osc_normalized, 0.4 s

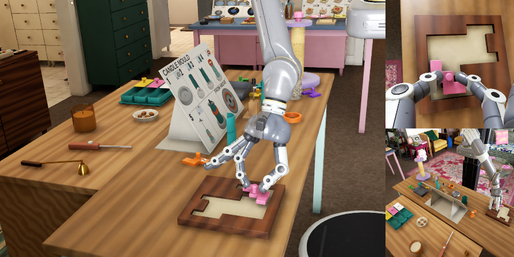R 348 531 56, 15 46 -88, 99 -13 10, 20, tips 0 -23 176, 30 121 161, 0 21 178, -30 125 156. Base. Camera 115 1490 613, 35 -86 -38, -93 -35 -6

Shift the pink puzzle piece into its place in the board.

[0.003, 0.000, -0.006, 0.000, 0.000, 0.000, 1.00, 0.000, 0.031, -0.003, 0.000, 0.000, 0.000, 0.000, -0.053, -0.002, 0.000, 0.000, 0.000, 0.000, 0.000, 0.000]
